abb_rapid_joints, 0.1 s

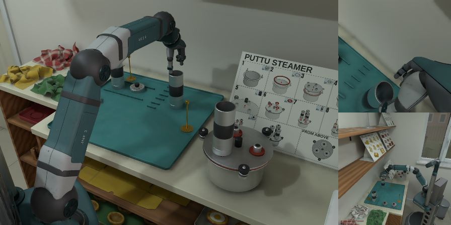R joints -35 29 67 47 0, 600 394 182, 0 1 -100, 83 56 0, 46, tips 15 5 124, 15 88 125, 6 43 74. Torso joints 474. Base. Camera 60 -690 781, 35 75 -56, 90 -43 -2
MoveAbsJ [-34.7,29.0,66.6,47.2,0.4], vmax, fine, tool0;
g_MoveTo 46.1;
Set_thumb [14.6,4.8,124.3];
Set_index [14.9,88.5,125.4];
Set_middle [6.2,43.2,74.4];
Set_torso [474.3];
Set_base [0.0,0.0,0.0];

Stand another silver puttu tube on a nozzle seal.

MoveAbsJ [-34.7,29.1,69.9,43.8,0.4], vmax, fine, tool0;
g_MoveTo 46.3;
Set_thumb [14.6,4.1,124.2];
Set_index [14.9,89.0,125.3];
Set_middle [6.3,43.3,74.5];
